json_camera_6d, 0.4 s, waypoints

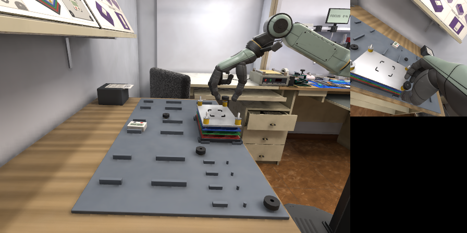R 180 -74 710, -5 93 35, -98 -12 18, 37, tips 20 28 149, 31 84 150, 8 84 149, -13 48 79. Base. Camera 281, 3 -93 -36
{"arm": {"position": [0.180, -0.074, 0.710], "rotation": [-0.211, 0.336, -0.918, -0.976, -0.124, 0.179], "gripper": 0.037, "thumb": [0.020, 0.028, 0.149], "index": [0.031, 0.084, 0.150], "middle": [0.008, 0.084, 0.149], "ring": [-0.013, 0.048, 0.079]}, "base": [0.000, 0.000, 0.000]}

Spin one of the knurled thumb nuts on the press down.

{"arm": {"position": [0.180, -0.074, 0.711], "rotation": [0.247, 0.342, -0.907, -0.968, 0.043, -0.247], "gripper": 0.036, "thumb": [0.020, 0.028, 0.149], "index": [0.031, 0.084, 0.150], "middle": [0.008, 0.084, 0.149], "ring": [-0.014, 0.049, 0.080]}, "base": [0.000, 0.000, 0.000]}
